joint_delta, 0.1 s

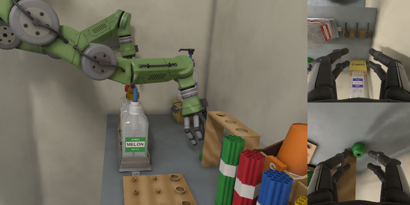R joints -9 39 7 45 127 98 128, 690 -199 826, 22 -36 -91, 85 53 0, 45, tips 19 -31 147, 18 31 147, -18 30 146, -18 -30 147. L joints 7 -5 71 54 131 140 18, 566 241 976, 20 -5 -98, 23 97 0, 48, tips 18 32 146, 18 -32 146, -18 -32 146, -18 32 147. Torso joints 719. Base. Camera 231 -826 1156, 38 89 -27, 92 -38 5

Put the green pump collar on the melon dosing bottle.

R502503499498501498499500t500500500i500500500m500500500r500500500 L499500499501500499501499t500500500i500500500m500500500r500500500 B500500500
